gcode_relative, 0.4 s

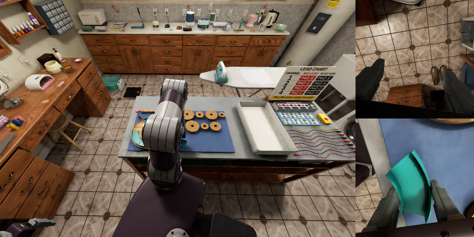R 108 -448 72, -1 0 -100, 37 -93 0, 50. L 418 173 220, 0 0 -100, 0 100 0, 94. Base. Head -69 52. Camera -33 -72 849, 22 -57 -79, -93 -36 0

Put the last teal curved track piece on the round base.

T1 G91 G1 X87.5 Y-9.0 Z17.8 A-0.3 B-0.1 C14.8 S45.4
T2 G91 G1 X0.0 Y0.5 Z-0.1
